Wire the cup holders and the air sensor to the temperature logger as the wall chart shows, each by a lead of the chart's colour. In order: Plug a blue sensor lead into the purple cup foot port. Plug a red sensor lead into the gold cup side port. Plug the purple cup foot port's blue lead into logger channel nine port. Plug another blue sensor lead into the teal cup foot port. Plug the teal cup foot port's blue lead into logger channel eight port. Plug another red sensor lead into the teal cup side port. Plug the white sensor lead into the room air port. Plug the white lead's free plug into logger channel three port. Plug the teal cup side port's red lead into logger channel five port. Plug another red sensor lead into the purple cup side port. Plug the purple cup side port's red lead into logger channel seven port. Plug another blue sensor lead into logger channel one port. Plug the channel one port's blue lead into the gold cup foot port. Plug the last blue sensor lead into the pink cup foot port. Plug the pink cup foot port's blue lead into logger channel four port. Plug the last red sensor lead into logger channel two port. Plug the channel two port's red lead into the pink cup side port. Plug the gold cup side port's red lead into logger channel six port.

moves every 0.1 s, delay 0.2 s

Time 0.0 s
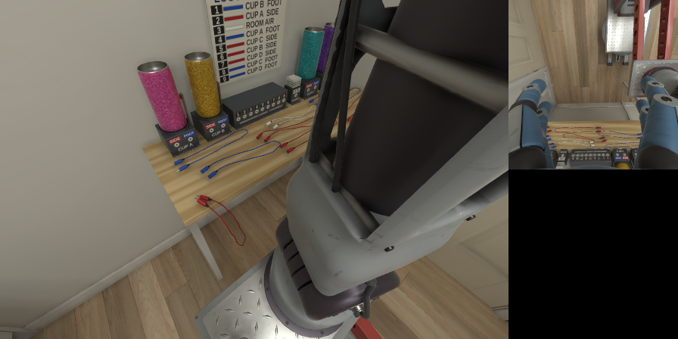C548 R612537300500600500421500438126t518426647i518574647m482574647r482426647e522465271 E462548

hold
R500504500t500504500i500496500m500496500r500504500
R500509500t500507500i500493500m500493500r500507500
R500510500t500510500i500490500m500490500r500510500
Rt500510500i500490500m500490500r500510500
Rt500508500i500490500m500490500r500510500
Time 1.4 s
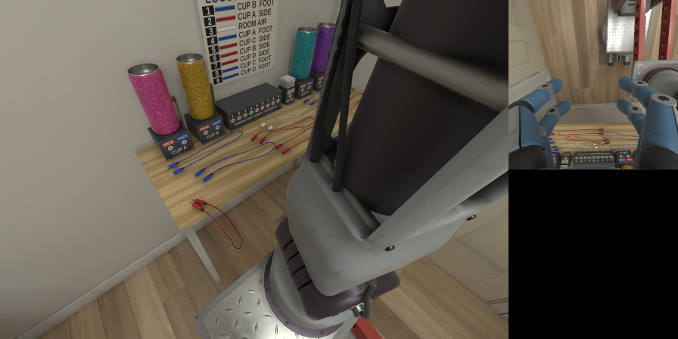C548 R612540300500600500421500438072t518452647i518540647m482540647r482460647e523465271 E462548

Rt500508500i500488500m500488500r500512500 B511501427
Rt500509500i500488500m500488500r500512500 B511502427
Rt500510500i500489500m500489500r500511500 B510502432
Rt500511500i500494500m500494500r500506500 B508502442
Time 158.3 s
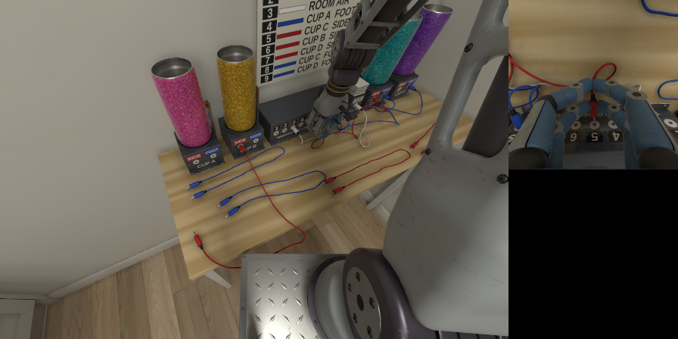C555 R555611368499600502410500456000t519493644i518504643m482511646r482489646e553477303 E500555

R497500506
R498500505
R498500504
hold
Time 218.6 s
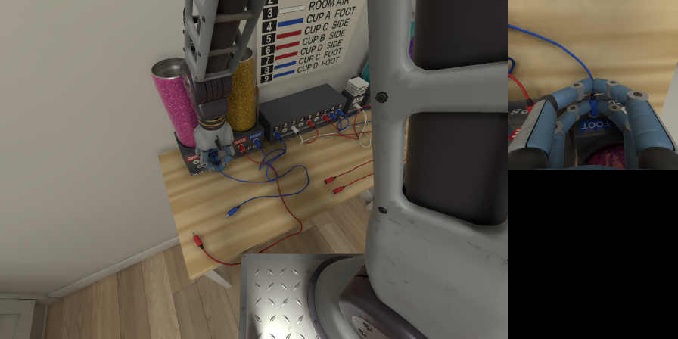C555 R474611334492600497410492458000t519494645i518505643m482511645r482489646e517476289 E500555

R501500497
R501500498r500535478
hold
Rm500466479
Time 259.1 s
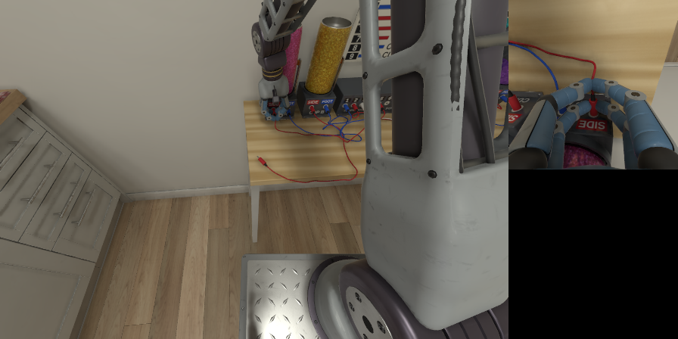C555 R519611388513599506401513492000t519494645i518504644m482510646r482489646e531487315 E500555

hold
Rt500518490i500475484m500469481r500532481
Rt500507496i500489494m500483491r500518491
Rt500494501i500506501m500500499r500501499
Rt500490502i500513503m500507501r500494501
Rt499489502i500515503m500507501r500494500
Ri500510502m500506501r500494500
Rt500498500i500504500m500502500r500497500
Ri500500501r500499500
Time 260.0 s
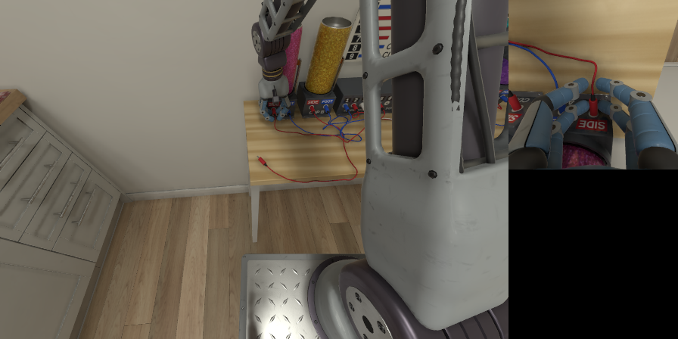C555 R519611388513599506401513492017t518483646i518516646m482516647r482484646e531487315 E500555

Rt500501500i500499500r500501500
hold
R500495497499499500500
R498486490499498500500
R496479479499495501500t500498500i500502500m500502500r500498500
R493480466498490502500
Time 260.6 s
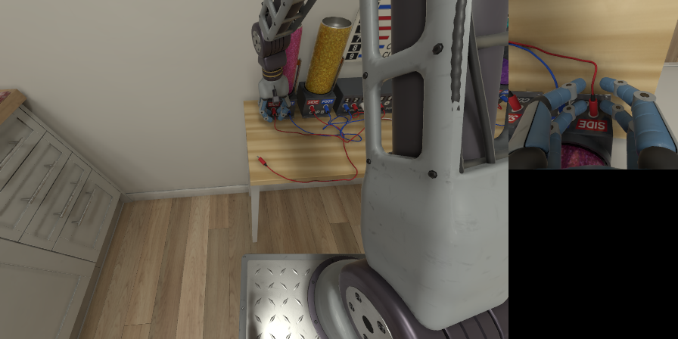C555 R519610387513599505401513491018t518483646i518517647m482517646r482483646e531486313 E500555

R492485457497486503500
R491491452497485503500
R492495451497486503500
R491498450497486503500
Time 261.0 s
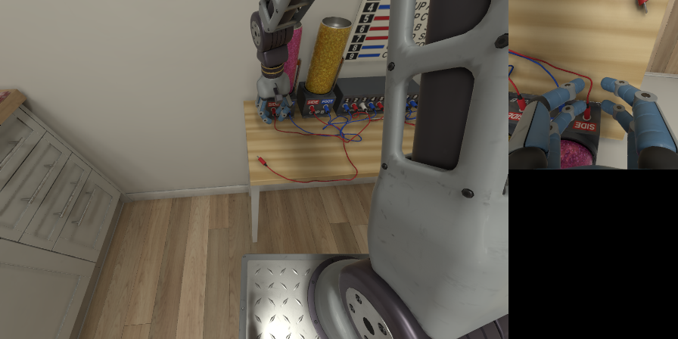C555 R516603373509599505403510477022t518481646i518519647m482519646r482481646e533477300 E500555

R491501451497486503500
R491503452497485503500
R492506457497486503500
R494509463498487503500
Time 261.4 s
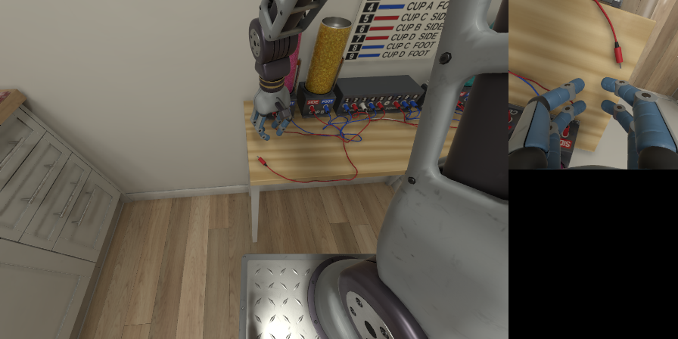C555 R513602353505600503409505458022t518481646i518519647m482519646r482481646e534471288 E500555

R495512473498490503500
R498513484499493502500
R499512493499496501500
hold
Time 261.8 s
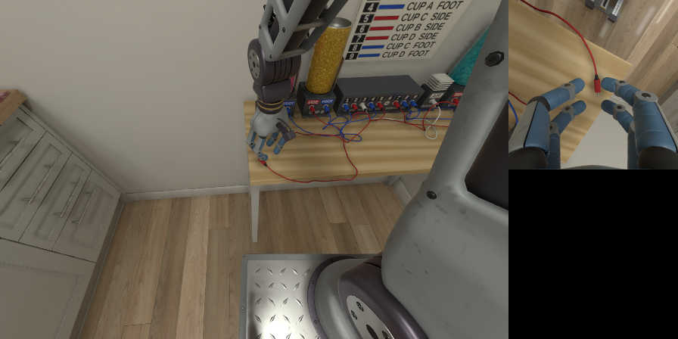C555 R510606340500600500418501443022t518481646i518519647m482519646r482481646e534470284 E500555

hold
hold
R500500500
R500501500t500501500i500498500m500499500r500501500
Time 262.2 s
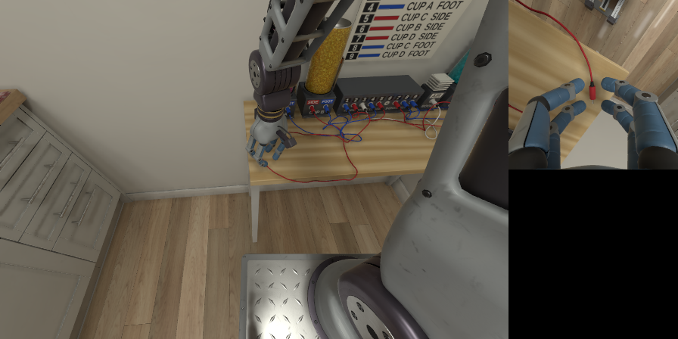C555 R510608339500600500419500441022t518481646i518519647m482519646r482481646e534470285 E500555

R501509499t500502499i500496499m500496499r500504499
R502518499500499500500t500508497i500488496m500488496r500511496
R502524499t500501500i500499500m500499500r500501500
R501524500t500504499i500493498m500494498r500506498
R501520500t500497502i500503502m500503502r500496502
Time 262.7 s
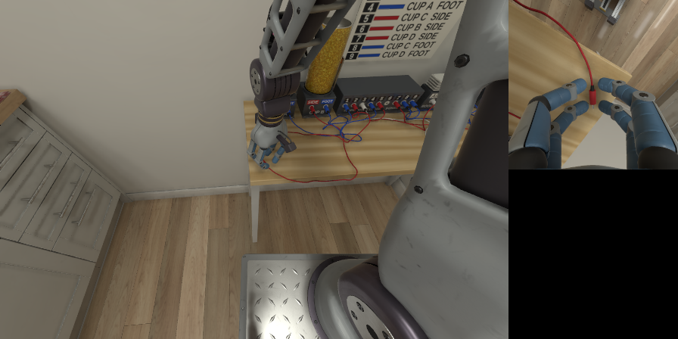C555 R511614338500600500420500441010t518486645i518512645m482512644r482488644e532472290 E500555

R500514500t500501502i500499502m500499502r500501502
R500507500t500502501i500501502r500501502
Rt500501500i500499500m500499500r500501500
Rt500508496i500488494m500488494r500512494
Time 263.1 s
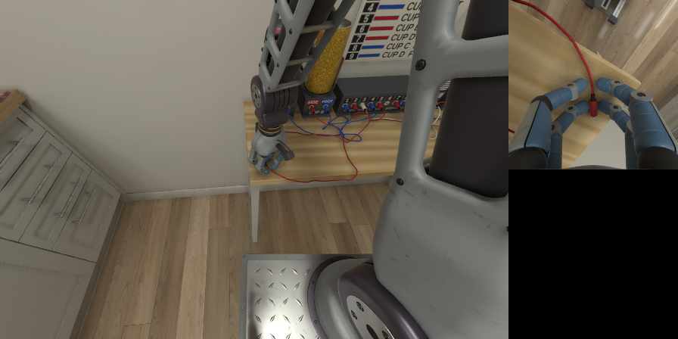C555 R511619338500600500420500441011t518485647i518512646m482513647r482486647e530475294 E500555

Rt500514493i500478489m500478489r500521489
R500504499t500515492i500477487m500475487r500525487
Rt500514493i500480489m500474487r500526487
hold
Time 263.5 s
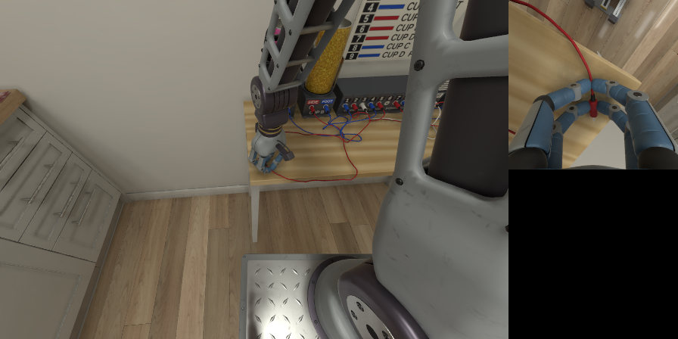C555 R511620338500600500420500441000t518491644i518504643m482511645r482488645e530475295 E500555

R501501500
R504494500
R509485501
R521477504500503500500t500514493
R534475508499506500500i500480489
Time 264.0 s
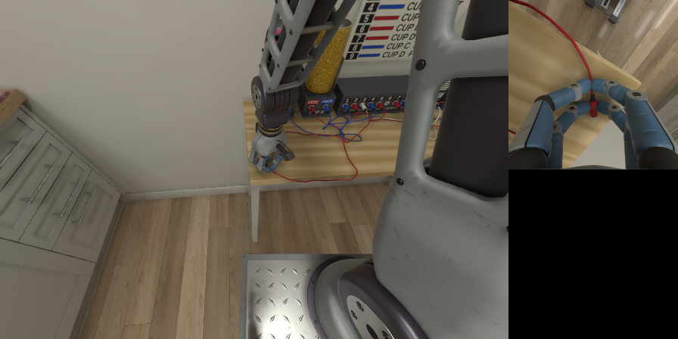C555 R512618338500600500420500441000t518491644i518504643m482510645r482488645e532473292 E500555

R544478511499508500500m500474486
R549483513500508499500
R551488515500507499500r500527486
R552490516500506499500t500515493
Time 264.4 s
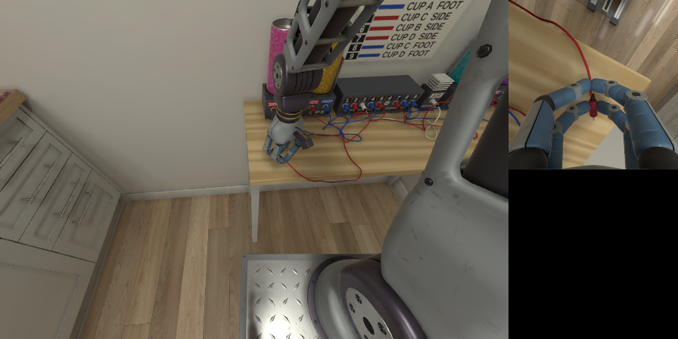C555 R526609342499600500415499447000t518491644i518503643m482510645r482488645e541470287 E500555

R552493517500506499500
R553494517500506499500
R552496518500506499500
R552496518500506499500i500479488m500473486
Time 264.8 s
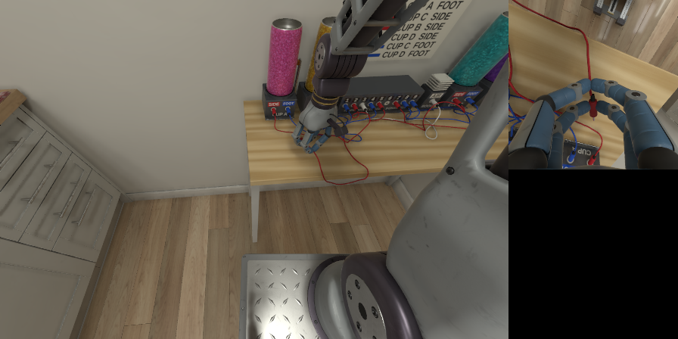C555 R544606348499600500411499454000t518491644i518504643m482510645r482488645e548470287 E500555

R552497519500506499500t500515492
R552498520500506499500
R551499521500506499500
R551500521500506499500r500528486
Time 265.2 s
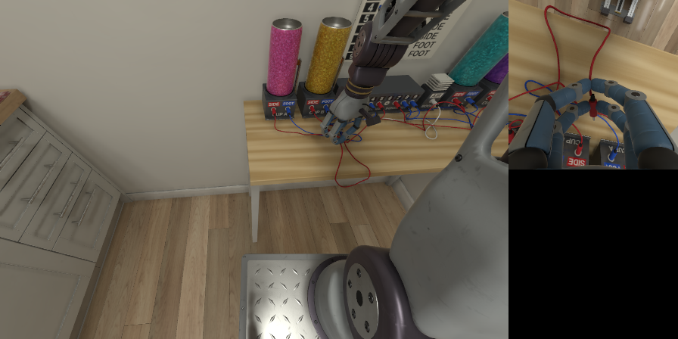C555 R568604356499600499407499463000t518491645i518503644m482510645r482488645e558472293 E500555

R551501521501506500500
R551501522501506500500
R550502523500506499500
R549503523500506499500r500528485
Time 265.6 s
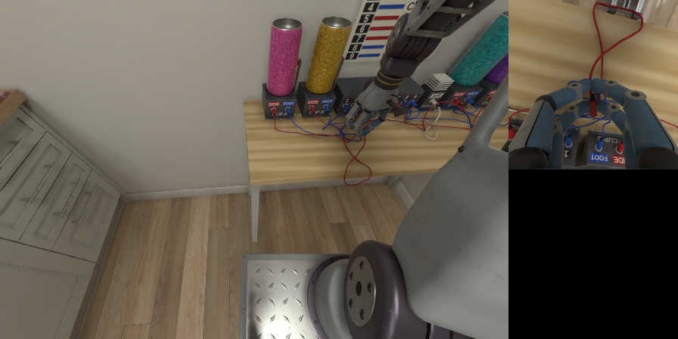C555 R588604365499600500404499471000t518491645i518503644m482510645r482488646e568477300 E500555

R549504524500506499500
R549504525500507499500
R547506527500507499500
R544507528501507500500
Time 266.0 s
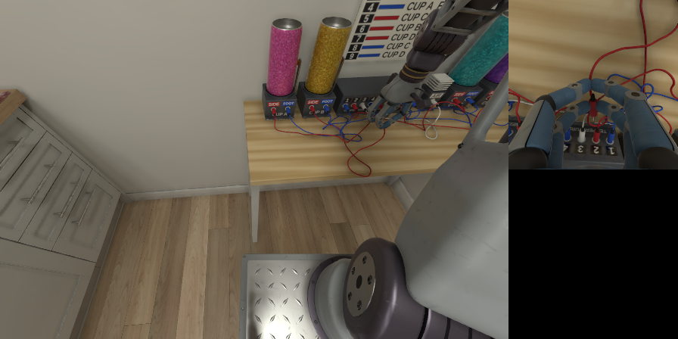C555 R608605375500600499402500479000t518491645i518503644m482510646r482488646e578485308 E500555

R538509528501506500500
R530510526500506500500
R519510522500504499500
R510509517
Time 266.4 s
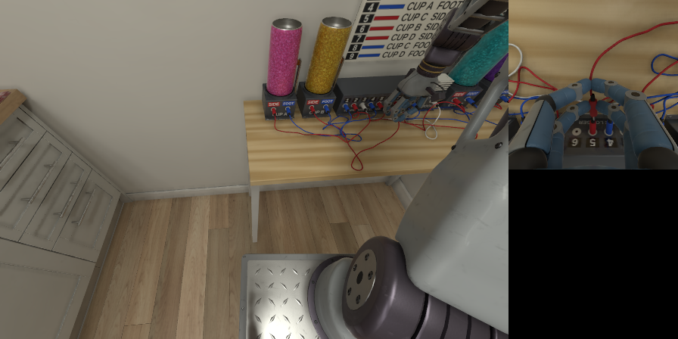C555 R625608386499600500401499488000t518491644i518503644m482510646r482488646e588496317 E500555

R504505509
R501503504
hold
hold
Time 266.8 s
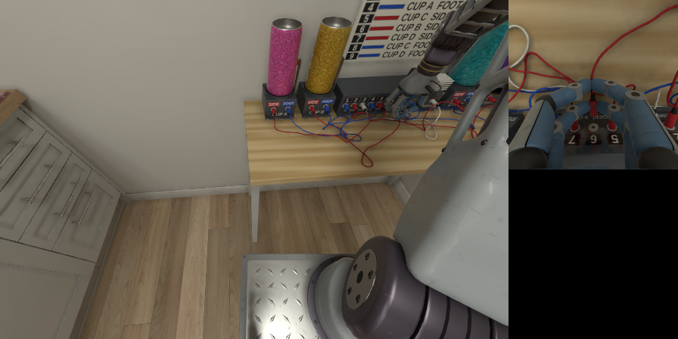C555 R629611392500600499400500491000t518492644i518503644m482510646r482488646e590501321 E500555

hold
R500499502501501500500
R499498505502501500500
R499498507
R499499507
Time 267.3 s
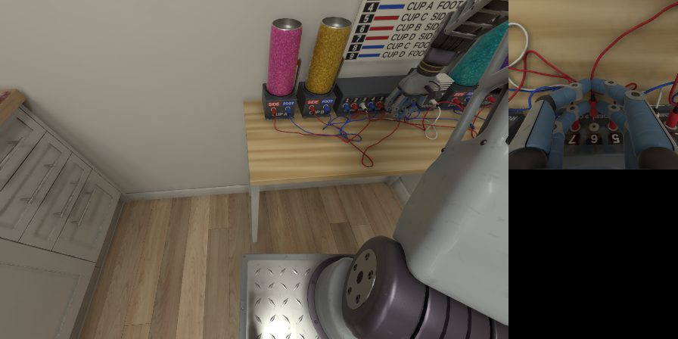C555 R629611393500600501400500492000t518492644i518503644m482510646r482488646e589501321 E500555

R500500507
R499500506
R499500506
R499500505
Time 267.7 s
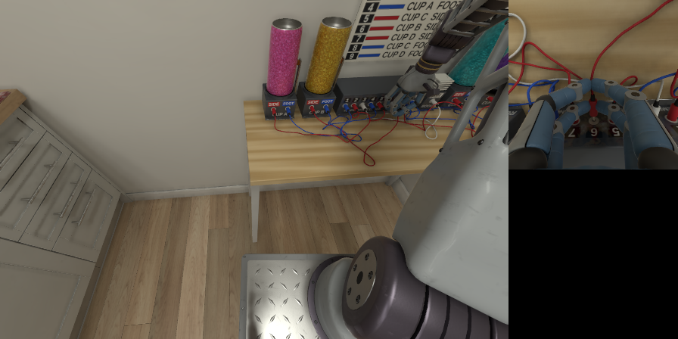C555 R629611396500600501400500492000t518492644i518503644m482510646r482488646e589502322 E500555

hold
R500500502
hold
hold
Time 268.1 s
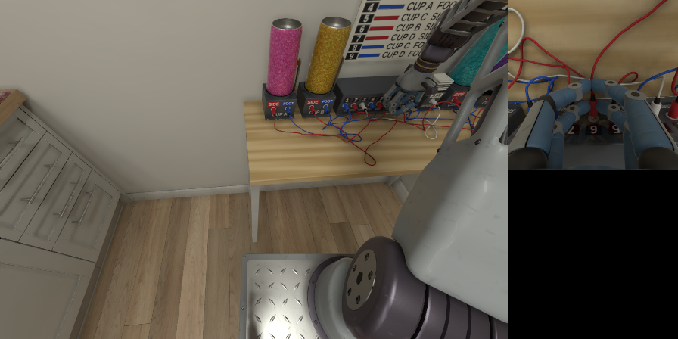C555 R628611397500600501400500492000t518492644i518503644m482510646r482488646e589503323 E500555

Rt500518490i500476484m500469482r500531482
R500501501t500520489i500473482m500467480r500534480
R500501503
R499501506t500519489m500466479r500535479
R499500508
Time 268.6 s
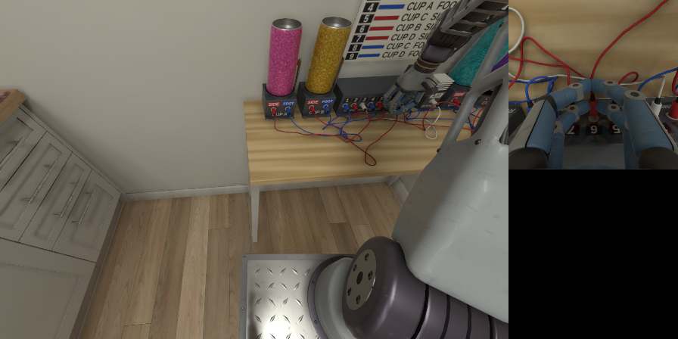C555 R629611397500600501400500492000t518493644i518502643m482510645r482488646e589503323 E500555

R499500509
R499500510
R499500511501500500500i500473482
R499500508
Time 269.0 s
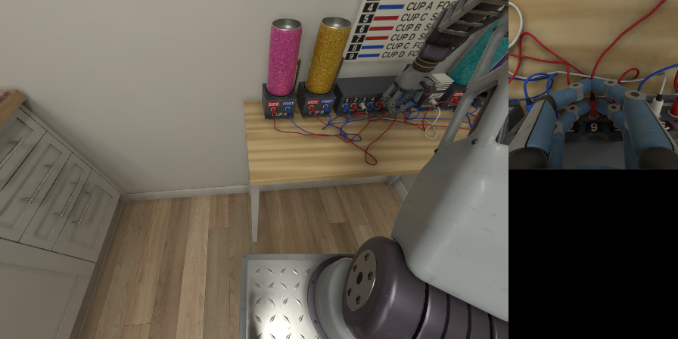C555 R628611399500600501400500492000t518493644i518503643m482510645r482489646e589505324 E500555

hold
R500500502
R500500497
R500500497
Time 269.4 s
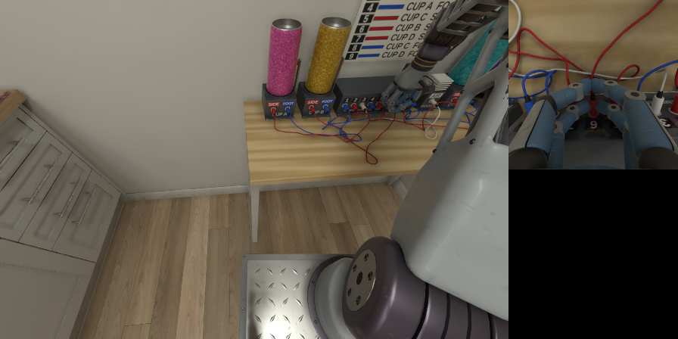C555 R628611400500600501400500492000t518493644i518503643m482510645r482489646e589505324 E500555

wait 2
R500500500t500517490i500476484m500470482r500532481
Rt500507496i500490494m500483492r500519491
Rt500495501i500507501m500501499r500502499
R501498499t500491502i500514503m500507501r500495500
R503489494t500489503i500515504m500507501r500495501
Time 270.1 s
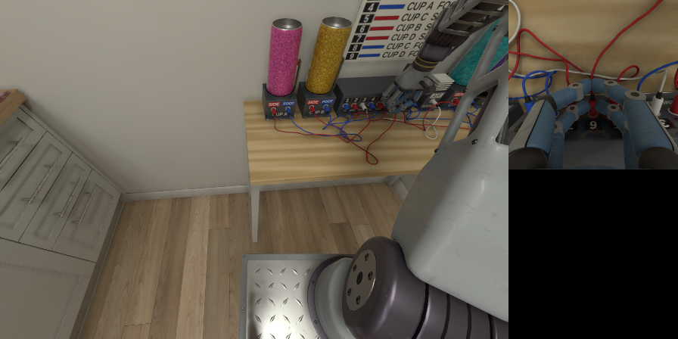C555 R628611399500600502400500492000t518492644i518503643m482510646r482488646e589504324 E500555

R507477488t500494502i500509503
R513465481t500496501i500506501m500505501r500496501
R519461476t500495500i500506500m500506500r500494500
R523459471t500492500i500509500m500508500r500491500
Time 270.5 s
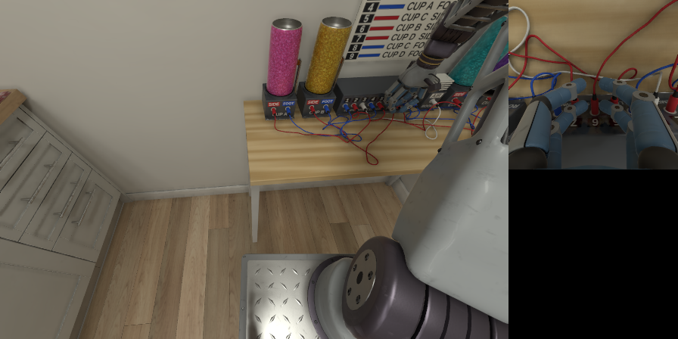C555 R630605396500600502400500492019t518483647i518517647m482517647r482483647e589499319 E500555

R525460470t500490500i500510500m500510500r500489500
R527461470499500500500t500489500i500511500m500511500r500489500
R528462470t500489500i500511500m500512500r500488500
R528463469t500489500i500512500m500512500r500488500
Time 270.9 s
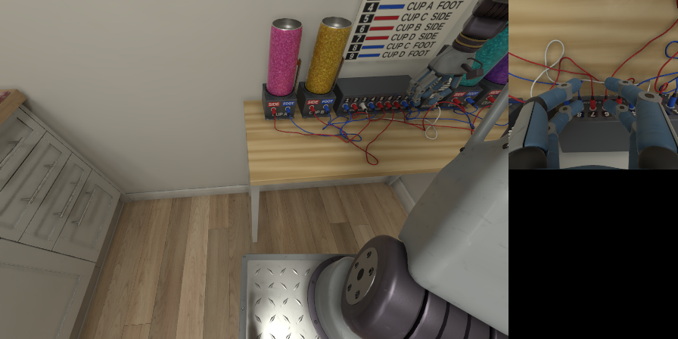C555 R640589385500600502400500492038t518473647i518527647m482526647r482473647e591491309 E500555

R528463468t500489500i500512500m500512500r500488500
R529464469499500500500t500489500i500512500m500512500r500488500
R530464469t500489500i500512500m500512500r500488500
R530464469t500489500i500512500m500512500r500488500
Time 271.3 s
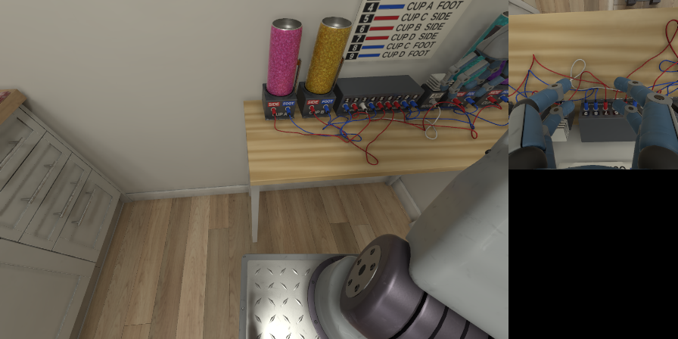C555 R651574372500600502400500492066t518459647i518540647m482541647r482459647e593486300 E500555

R529465470t500489499i500512499m500512499r500489499
R526469472499500500500t500489499i500512499m500511499r500489499
R523473475t500488500i500511500m500511500r500489500
R519479481t500487500i500511500m500511500r500488500
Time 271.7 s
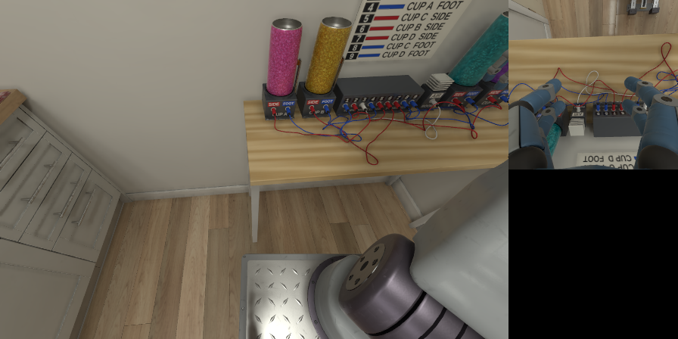C555 R663559360500600501400500492094t518445647i518555647m482555647r482445647e596484293 E500555

R514484486t500489500i500511500m500511500r500489500
R508492492t500492500i500510500m500510500r500490500
Rt500495500
Rt500498500
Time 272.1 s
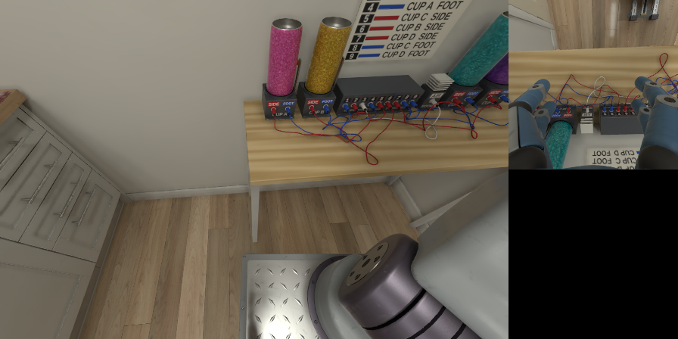C555 R670551353500600501400500492125t518429646i518570647m482569647r482430647e599484291 E500555

hold
hold
E491497
E468488
E438477
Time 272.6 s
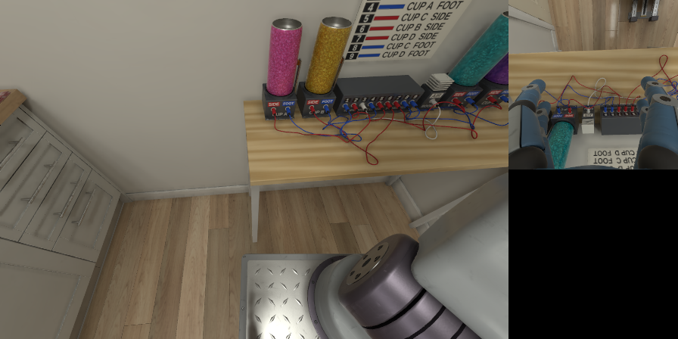C555 R671551353500600500400500492126t518426646i518574647m482574647r482426647e599484291 E500555

E415468
E412467
E433475
hold
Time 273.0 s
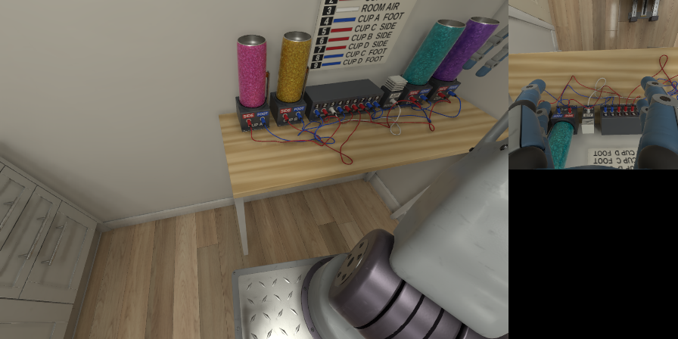C550 R638553387500600500405500469126t518426646i518574647m482574647r482426647e582486310 E486550

hold
hold
hold
hold
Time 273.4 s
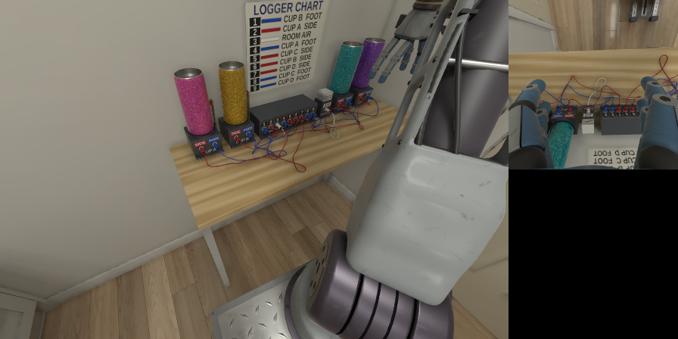C546 R607554408500600500412500452126t518426646i518574647m482574647r482426647e567487322 E476546

hold
hold
hold
hold
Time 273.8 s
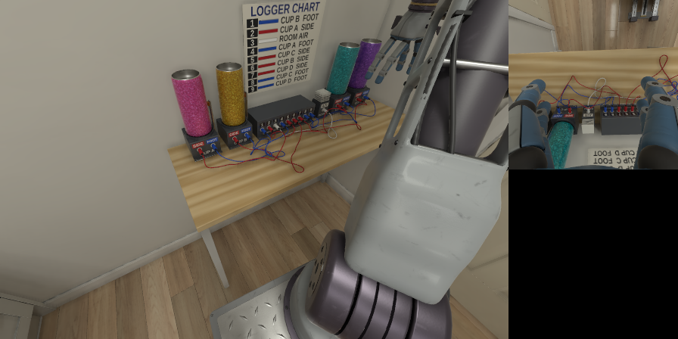C546 R607554409500600500412500452126t518426646i518574647m482574647r482426647e566487323 E476546

hold
hold
hold
hold
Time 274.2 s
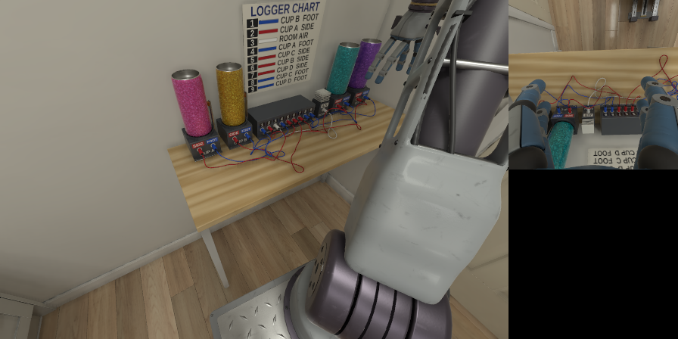C546 R607554409500600500412500452126t518426646i518574647m482574647r482426647e566487323 E476546

done
